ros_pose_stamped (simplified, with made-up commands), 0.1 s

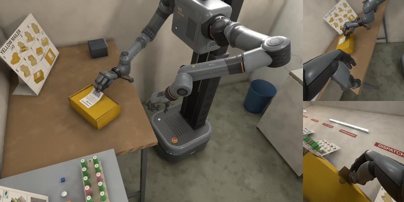R 642 -7 903, 81 31 -50, 43 26 86, 0, tips 17 41 122, 24 53 123, 6 51 123, -14 43 57. L 445 281 939, -5 4 -100, -65 76 6, 45, tips 17 -16 123, 26 -77 124, 6 -77 124, -13 -40 66. Base. Camera 866 867 1743, -37 -58 -72, -87 49 5
right_pose: {position: {x: 0.6420, y: -0.0066, z: 0.9028}, orientation: {x: 0.460, y: 0.733, z: 0.400, w: 0.301}}
right_gripper: {position: 0.0000}
right_thumb: {thumb_x: 0.0174, thumb_y: 0.0408, thumb_z: 0.1219}
right_index: {index_x: 0.0240, index_y: 0.0526, index_z: 0.1231}
right_middle: {middle_x: 0.0056, middle_y: 0.0507, middle_z: 0.1232}
right_ring: {ring_x: -0.0136, ring_y: 0.0431, ring_z: 0.0568}
left_pose: {position: {x: 0.4451, y: 0.2814, z: 0.9386}, orientation: {x: 0.347, y: -0.937, z: -0.029, w: 0.015}}
left_gripper: {position: 0.0445}
left_thumb: {thumb_x: 0.0172, thumb_y: -0.0163, thumb_z: 0.1233}
left_index: {index_x: 0.0263, index_y: -0.0772, index_z: 0.1242}
left_middle: {middle_x: 0.0056, middle_y: -0.0774, middle_z: 0.1244}
left_ring: {ring_x: -0.0131, ring_y: -0.0399, ring_z: 0.0663}
base: {forward: 0.0000, left: 0.0000, turn_left: 0.000}

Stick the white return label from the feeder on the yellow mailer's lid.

right_pose: {position: {x: 0.6423, y: -0.0066, z: 0.9028}, orientation: {x: 0.459, y: 0.733, z: 0.401, w: 0.300}}
right_thumb: {thumb_x: 0.0201, thumb_y: 0.0607, thumb_z: 0.1127}
right_index: {index_x: 0.0230, index_y: 0.0404, index_z: 0.1173}
right_middle: {middle_x: 0.0056, middle_y: 0.0412, middle_z: 0.1176}
right_ring: {ring_x: -0.0134, ring_y: 0.0427, ring_z: 0.0567}
left_pose: {position: {x: 0.4451, y: 0.2812, z: 0.9386}, orientation: {x: 0.347, y: -0.937, z: -0.029, w: 0.015}}
left_gripper: {position: 0.0443}
left_thumb: {thumb_x: 0.0173, thumb_y: -0.0162, thumb_z: 0.1233}
left_index: {index_x: 0.0262, index_y: -0.0773, index_z: 0.1242}
left_ring: {ring_x: -0.0132, ring_y: -0.0398, ring_z: 0.0663}
